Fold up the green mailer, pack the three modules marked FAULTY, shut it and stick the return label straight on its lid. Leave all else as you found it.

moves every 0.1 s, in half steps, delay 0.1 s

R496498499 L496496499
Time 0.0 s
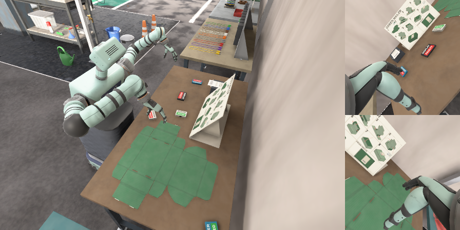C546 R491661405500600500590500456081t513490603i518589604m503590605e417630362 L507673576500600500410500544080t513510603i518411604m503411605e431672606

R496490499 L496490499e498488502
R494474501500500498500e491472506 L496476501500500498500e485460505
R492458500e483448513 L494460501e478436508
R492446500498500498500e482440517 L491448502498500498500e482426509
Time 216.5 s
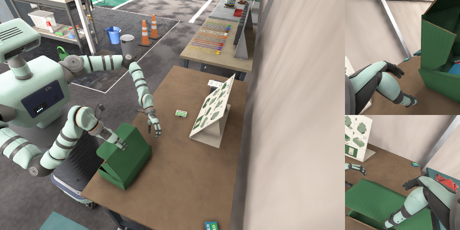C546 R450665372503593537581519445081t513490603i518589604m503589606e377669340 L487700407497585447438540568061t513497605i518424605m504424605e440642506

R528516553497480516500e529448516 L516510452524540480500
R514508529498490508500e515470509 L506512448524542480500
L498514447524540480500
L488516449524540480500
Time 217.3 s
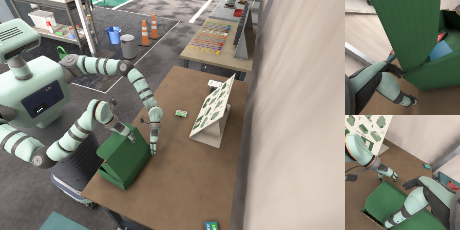C546 R455668382489593535585526455081t513490603i518589604m503589606e384658344 L486708387500598478495522597061t513497605i518424605m504424605e446629465

L489500494
L496496499500500500500
R496498499
R498498498t500507501i500497501m500497499
R513496488t500513501i500492501m500492499 L494498501
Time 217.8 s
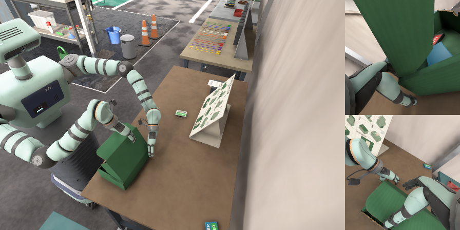C546 R455668382490593535585526455081t513490603i518589604m503589606e384658344 L484709386500598479496521598061t513497605i518424605m504424605e445630463

R524494482502498502500t500516501i500489501m500489500e509476504 L489498502
R512502490503498505500t499513500i500488500m500487500 L487498505
R492514500t499512500i500489500m500487500 L484496507
R476522509t500507500i500489500m500488500
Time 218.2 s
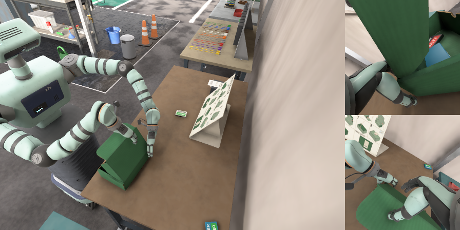C546 R459668380487593536585529456061t513505605i518578605m503578605e385655344 L483709386500598479496521598061t513497605i518424605m504424605e446629464

R469526514t500507500i500498500m500499500
R467528514497502493500t501518498i500492500m500497500
R471532513493500486500t502527494i500486498m500494499
R475534511487500475500t501519496i500490499m500494499
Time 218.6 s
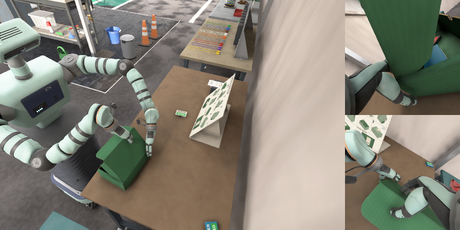C546 R453674382489593535585527455044t513513605i518569606m503571605e381662342 L481709387500598479496521598061t513497605i518424605m504424605e446628465

R478534510481500464500t500507499i500499500m500498500
R482532507478500459500t499498500i500507500m500501500
R489528504478500459500
R493522503479500461500t499492501i500503500m500498500 Li501501500
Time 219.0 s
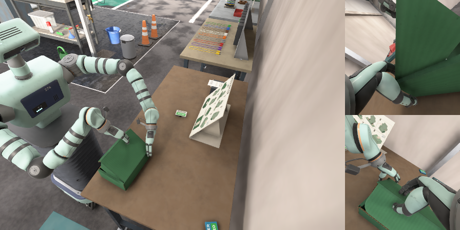C546 R449681384513597522589499454031t514521604i518562605m503567605e374673339 L482709387500598479496521598061t513497605i517423605m504424605e446629465

R498518500481500464500t499493501i500501501m500498501
R503520496484500468500t499496501
R507522495485500473500 Li501501500
R503524496484500470500t499506500
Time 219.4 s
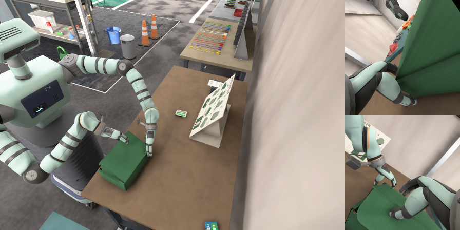C546 R450686384539592509584469456048t513506605i518566606m503566606e368679337 L482709387500598479496521598061t513497605i517424605m504424605e446629465

R496528499482500466500t499510500e478514485 Li502502500
R493528503486500469500t499514500e480512488 L494498501
R494524501490500480500t499517500e485510493
R498518498498502498500t499519500e496504499 Li503503501
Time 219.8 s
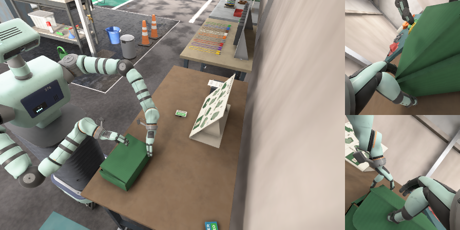C546 R449691385557582500575447461053t513501604i518566606m503566606e363683334 L482709387500598479495521598061t513497605i516423605m504424605e446629465

R503510496507502516500t499520500 Li504504501
R505506497512502523500t499520499
R505504497512502523500t499520499
R500502498511500525500t500519498 Li504505501
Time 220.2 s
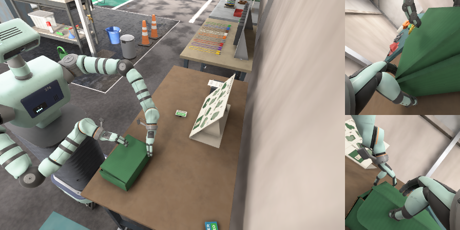C546 R448693385550587503579456459046t512507605i518566606m503566606e363684335 L482709387500598479495521598061t513497605i516423605m504424605e446629465

R498500500511500525500t500519498e511490506
R496498499512500523500 Li504505501
R494496499513502525500
R494502501518502534500m500499500
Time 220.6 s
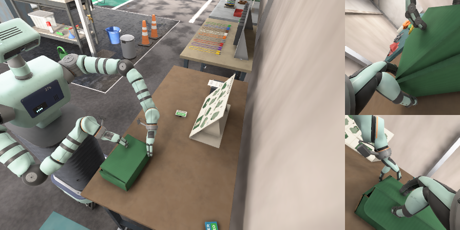C546 R447694386533594512586475456039t511515605i518566606m503567606e365683337 L482709387500598479495521598061t513497605i518424605m504424605e446628465

R493506503522500541500t502511498m500497500
R495508503522500541500t502508498m500496499e524484513
R498508502521500539500t501501499m500495499
R498510500518500534500t500490501
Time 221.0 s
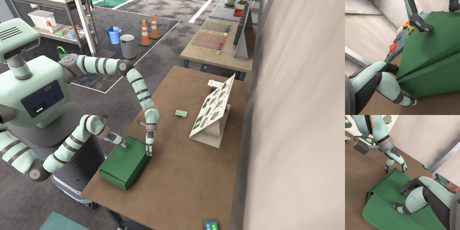C546 R445696387506596526588507454029t513525603i518566606m503568605e369681341 L482709387500598479496521598059t513497605i520427606m504424605e446629465

R498512500513500527500t500488502 Li500499500
R496512501507500516500t500490502
R496494501496500491500t500494501m499500502
Rm499501502 Li499498499
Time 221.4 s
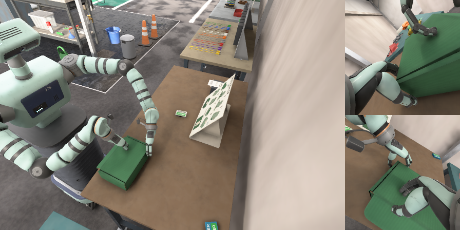C546 R445697387488593535585528455037t513515604i518566606m504564603e373678342 L481709387500598479496521598059t513497605i520427606m504424605e446629465

Rm500502502 Li498498499
hold
Rm500503502 Li498499500
R496504499503500505500m500503501
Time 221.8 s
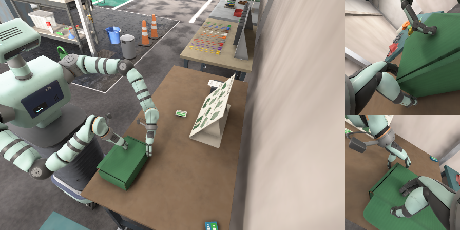C546 R444696387493594533586522455040t513513605i518566606m503564605e372679342 L481709387500598479496521598060t513497605i519425605m504424605e446629465

R493510496506500509500m500504501 L496496499
R493514496508500512500
L496496497500498498500
Rm498504502
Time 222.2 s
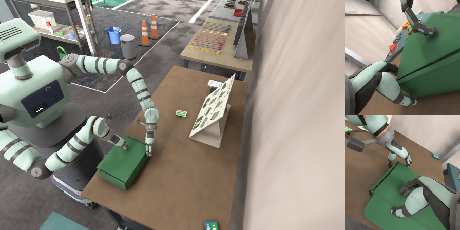C546 R444696387489593536585528456040t513513605i518566606m505565604e372678342 L481709387500598479496521598061t513497605i518424605m504424605e446628465

L498496500500500500500
hold
Rm497505504
R492504500502498502500t500495499i500505499m497511503
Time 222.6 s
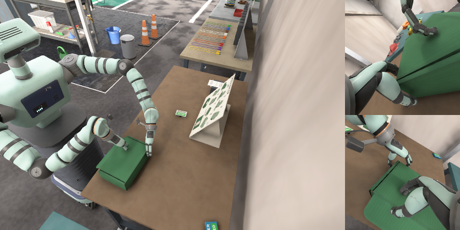C546 R444697387488593536585528456040t513513605i518566606m505565603e372678342 L481709387501598479496521598061t513497605i518424605m504424605e446628465

R489490502500494500500t500489500i500511500m496519503
R487482502498494500500t500484500i500515500m495526501
R489476502498498498500t500483499i500514500m496531497
R493476503499500496500t500487498i500510499m497527494
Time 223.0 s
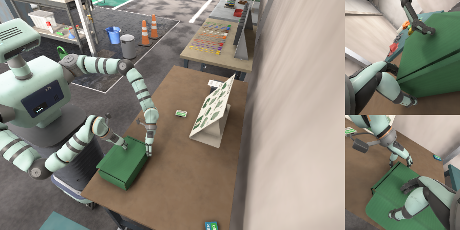C546 R443695387488593535587527459062t513503605i518576606m502579607e372678341 L481709387501598479496521598061t513497605i518424605m504424605e446628465

R493476503499500496500i500508498m499515495
R493476503t500496499i500505499m500506498
R494476501498500498500m501498501
R494476499497500495500m503489503
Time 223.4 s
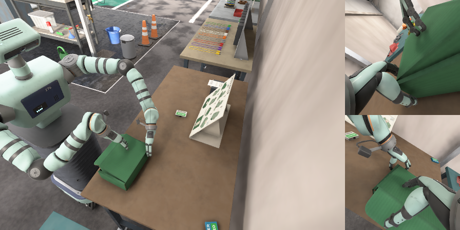C546 R442690388490594534588524459081t512490603i518589604m499604601e373676340 L481709387501598479496521598061t513497605i518424605m504424605e446628465

R496476501499500496500m504487503
R498478502499500496500m503490502
R498478500499500496500m501495501
R496478499499500496500
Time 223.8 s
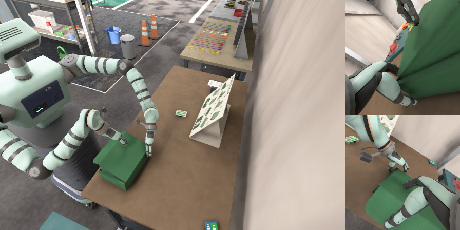C546 R442685388493594532588521458081t512489603i518589604m503592604e374674339 L481709387501598479496521598061t513497605i518424605m504424605e446628465

R498478500497500495500
R500478500497500495500
R500480498499500496500
R498484498
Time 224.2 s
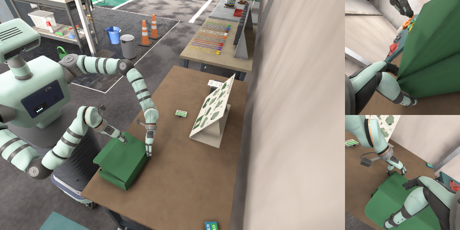C546 R442681388496595531589517458081t512490603i518589604m503590605e375672339 L481709387501598479496521598061t513497605i518424605m504424605e446628465

R496490499
R494494501
hold
hold
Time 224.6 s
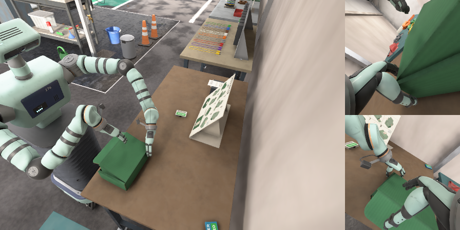C546 R442679387497595531589516458081t512490603i518589604m503590605e375671338 L481709387501598479496521598061t513497605i518424605m504424605e446628465

hold
R489504504495500487500
R480510508487500475500
R476512509486500471500e473540501
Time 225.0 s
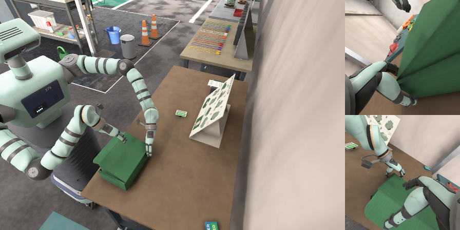C546 R441681388504596527590509457081t512490603i518589604m503590605e374672338 L481709387501598479496521598061t513497605i518424605m504424605e446628465

R476514509487500471500 L496496499
R478514510487500473500
R478516510485500473500
R482524509486500469500
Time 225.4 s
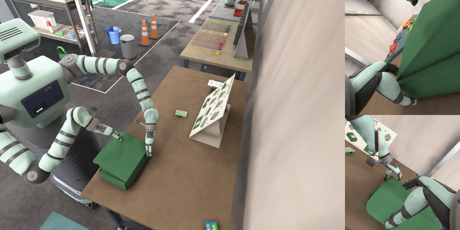C546 R437684390525595517589484458081t512490603i518589604m503590605e368680338 L481709386501598479496521598061t513497605i518424605m504424605e446628465

R486530507486500469500
R489524504487500473500
R491512502490500480500
R496508501491500482500e493494484
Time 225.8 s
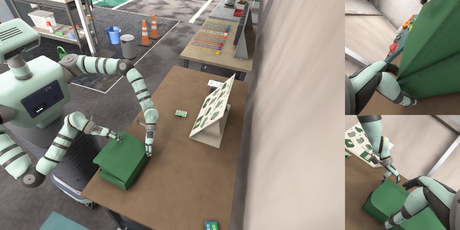C546 R435689391545589507583461461081t512490603i518589604m503590605e362684335 L481709386501598479496521598061t513497605i518424605m504424605e446628465

R498508500493500484500
R505506495497500493500
R512502492502500502500
R518498491503500505500
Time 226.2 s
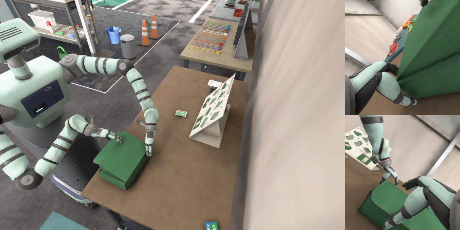C546 R436691390552585504580453462081t512490603i518589604m503590605e361684333 L481709386501598479496521598061t513497605i518424605m504424605e446628465

R518496491
R518494491499500496500
R518492489497500493500
R521494488497500495500
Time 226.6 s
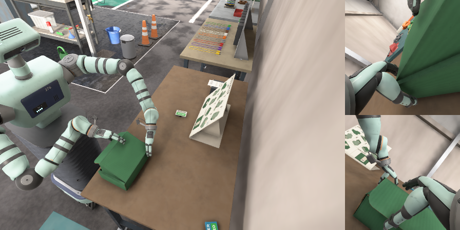C546 R441691388552585504580453462081t513488603i518589604m503590605e362682332 L481709386501598479496521598061t513497605i518424605m504424605e446628465

R523494488t500502501e512478490
R525496487503500505500
R527500487506500511500
R527502485507500516500t500504501
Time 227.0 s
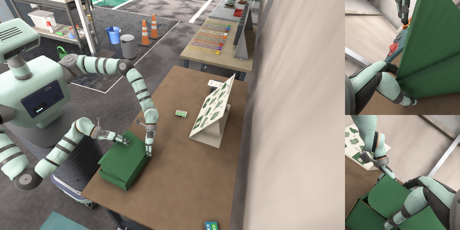C546 R446691385551586505581455462081t513487602i518589604m503590605e364678330 L481709386501598479496521598061t513497605i517424605m504424605e446628465

R527502485509500518500t500505501 Li501500500
R527500485509500516500
R525498487506500511500t500505501
R523496488e513480496
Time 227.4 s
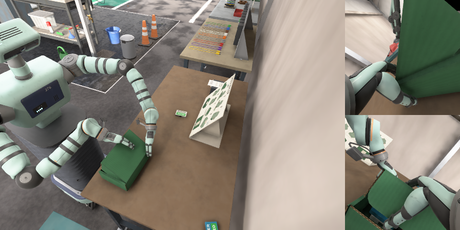C546 R452692382539591510586468459081t513489603i518589604m503590605e368674331 L481709386501598479495521598061t513497605i518424605m504424605e446628465

R518494491
R509494494500500500500
Li501501500
hold
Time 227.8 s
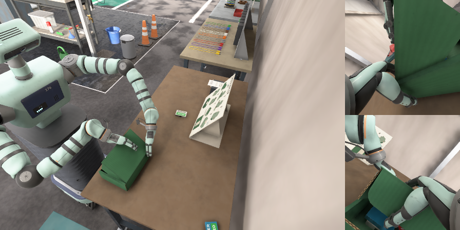C546 R456692381538592511586469459081t513491603i518589604m503590605e370671330 L481709386501598479495521598061t513497605i518424605m504424605e446628465

R498498500t500503500
Li501501501
hold
Rt500503500
Rt500503501
hold
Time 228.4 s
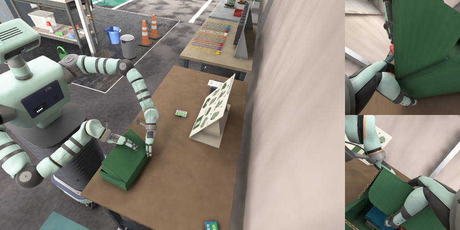C546 R456692381538592511586469459081t513493603i518589604m503590605e370671330 L481709386501598479495521598061t513497605i518423606m504424605e446628465

Li500502500
hold
Li501503500
Li501502500
Rt500507503i500498501m500497501
R500496500503500507500t499505502i500492501m500491500
R502494498506502511500t499504501i500489501m500488500
R500494500504502509500t500501500i500488500m500489500 Li501501500
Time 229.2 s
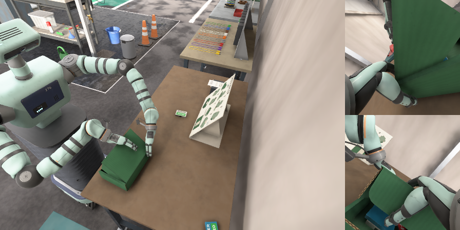C546 R456692381536593512587472459081t513493604i518586605m503587605e370671330 L481709386501598479495521598060t513497605i518425605m504424605e446628465

Ri500489500m500488500
R494498501t500507501i500498500m500499500
R491500502t501524503i499492501m500496500
R489502504500500498500t502539501i499483500m500491500 Li500499500
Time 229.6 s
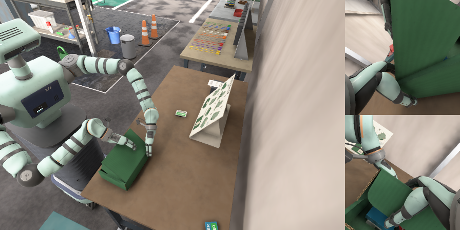C546 R456691381533594513587476458074t512491603i518576605m503579605e371670331 L481709386501598479496521598060t513497605i518425605m504424605e446628465

R487502505499500496500t502540498i499475499m500485499 Li499499500
R485504505496500489500t503529496i499473497m500483498
R484506507493500484500t503524492i499467493m500477496
R484510507492500488500t502516492i499471493m500479497
